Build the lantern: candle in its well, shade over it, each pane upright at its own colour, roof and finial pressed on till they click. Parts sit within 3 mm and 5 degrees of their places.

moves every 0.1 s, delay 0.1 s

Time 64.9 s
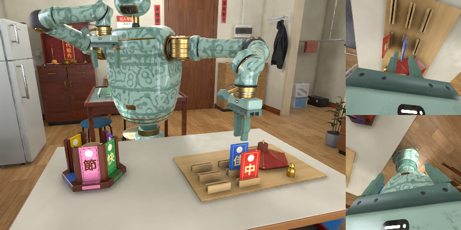C516 R430519501501600500411501545110e359472516 L553567414500600500471500596028e579501481

hold
hold
L499500500
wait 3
L500506501
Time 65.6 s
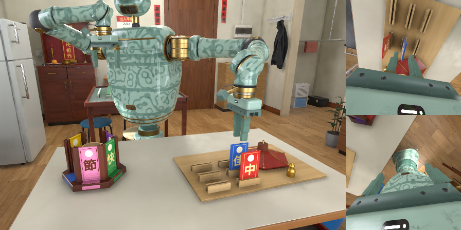C516 R430519501501600500411501545110e359472516 L553567414500600500472500596028e579501481

L501514501
L501521501
L501524501
L500519501
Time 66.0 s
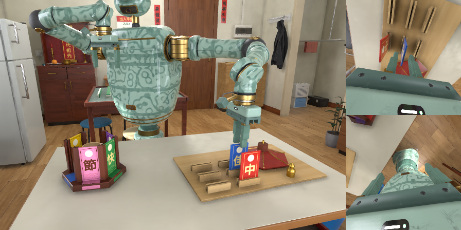C516 R430519501501600500411501545110e359472516 L553574414500600500472500596028e579502480

L500512501
L500506501
hold
hold
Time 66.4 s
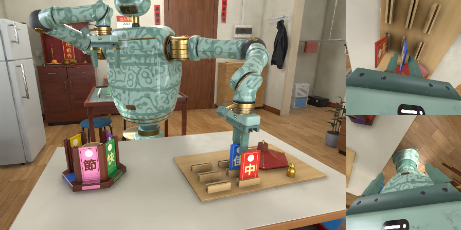C516 R430519501501600500411501545110e359472516 L553579415500600500472500596028e578502479

L500499500
L500499500500500500472
hold
hold
hold
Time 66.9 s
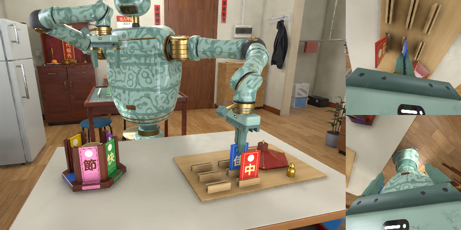C516 R430519501501600500411501545110e359472516 L553579414500600500472500596003e578502479

L500498500
L500490500
L499480500499501500500
L494469501500504500500
L486461500500507499500
